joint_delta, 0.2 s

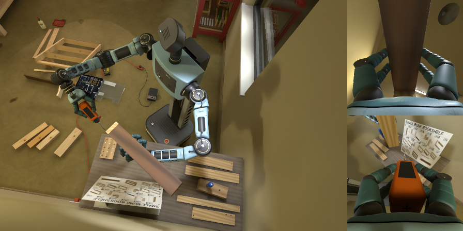R joints 74 20 -35 59 -81 96 -136, 581 -57 438, -8 81 -58, 99 -3 -17, 34, tips 19 -23 130, 19 27 131, -19 24 131, -19 -25 131. L joints 81 60 -97 96 -99 -90 -46, 523 269 590, 16 -18 97, -98 -17 13, 56, tips 19 35 130, 19 -37 131, -19 -37 131, -19 35 131. Torso joints 792. Base. Camera 577 520 1441, -31 -27 -91, -78 63 8

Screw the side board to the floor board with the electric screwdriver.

R485501561473568492490485t499538480i503444448m504446453r503555448 L505484504495532478511486t500456481i500563458m500563458r500439459 T501 B500500500
